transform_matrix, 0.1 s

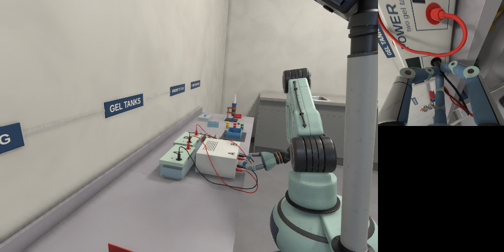R 173 -271 48, 92 17 -36, -40 48 -79, 9, tips 0 -11 141, 14 -1 142, -12 4 143. Base. Camera 163 737 542, 28 -91 -29, -95 -31 3
matrix: -0.040 -0.397 0.917 0.173 -0.864 0.475 0.169 -0.271 -0.503 -0.785 -0.362 0.048; gripper: 0.009; thumb: 0.000 -0.011 0.141; index: 0.014 -0.001 0.142; middle: -0.012 0.004 0.143
base: 0.000 0.000 0.000

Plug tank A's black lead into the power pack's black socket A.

matrix: 0.012 -0.271 0.962 0.159 -0.838 0.522 0.158 -0.272 -0.545 -0.808 -0.221 0.046; gripper: 0.014; thumb: 0.000 -0.015 0.144; index: 0.017 0.005 0.144; middle: -0.015 0.007 0.145
